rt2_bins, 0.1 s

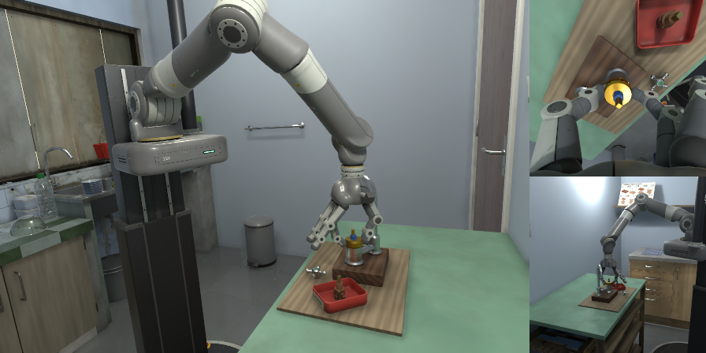R 467 340 115, 0 -1 -100, -53 -85 1, 39, tips 0 -32 175, 30 115 165, 0 30 177, -30 112 168. Base. Camera 980 -363 473, -77 61 -20, 63 77 -8

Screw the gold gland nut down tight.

0 128 128 128 129 128 108 215 128 128 128 128 126 129 128 128 128 128 128 128 128 128 128
